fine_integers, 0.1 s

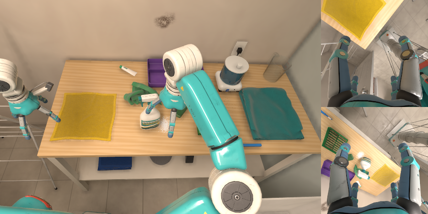R 415 -387 457, 0 0 -100, 0 100 0, 126, tips 0 -73 123, 72 0 123, 0 72 123, -72 0 123. L 412 73 348, 0 0 -100, 0 -100 0, 126, tips 0 73 123, 73 0 123, 0 -73 123, -73 0 123. Base. Camera 74 -340 992, 56 -2 -83, 7 -99 7
41511,-38713,45687,6,-31410,9,12610,0,-7254,12322,7236,0,12329,0,7236,12328,-7236,0,12328,41185,7320,34807,31407,10,-13,12610,0,7273,12312,7278,0,12309,0,-7278,12309,-7280,0,12308,0,0,0

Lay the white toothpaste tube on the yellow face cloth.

41480,-38820,45682,-9,-31413,-7,12610,0,-7253,12323,7235,0,12329,0,7235,12329,-7235,0,12329,41213,7205,34816,31415,8,-17,12610,0,7273,12311,7279,0,12309,0,-7278,12309,-7280,0,12308,1855,115,-595
